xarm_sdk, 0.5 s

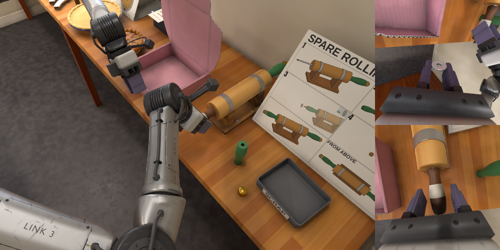R 560 -137 93, 55 15 -82, 26 -97 0, 54. L 437 22 124, 15 -55 -82, 21 -79 57, 26. Base. Camera 360 -553 683, 23 56 -80, 92 -40 -2
right.set_servo_cartesian([559.8, -136.9, 92.7, -180.0, -34.6, 15.0])
right.set_gripper_position(492)
left.set_servo_cartesian([436.7, 22.3, 124.2, 145.1, 0.0, 15.0])
left.set_gripper_position(233)
base.move(0.0, 0.0, 0.0)

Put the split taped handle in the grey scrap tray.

right.set_servo_cartesian([559.6, -137.4, 92.8, -179.8, -35.1, 14.9])
right.set_gripper_position(131)
left.set_servo_cartesian([436.8, 21.8, 124.3, 145.2, -0.1, 15.1])
left.set_gripper_position(209)
